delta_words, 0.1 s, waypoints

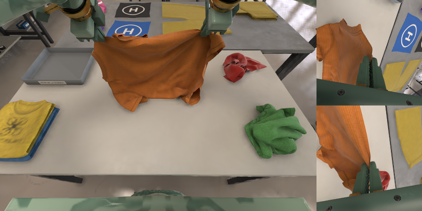R 148 230 441, -1 86 52, 0 -52 86, 4. L -188 245 435, 0 85 52, 0 -52 85, 3. Base. Head 0 56. Camera 513, 0 83 56, 100 0 0

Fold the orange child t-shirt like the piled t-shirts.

R left 3 up 28 away 15 tipaway 1 close 3 L left 2 up 25 away 17 tipaway 4 close 3 B500500500 E500500
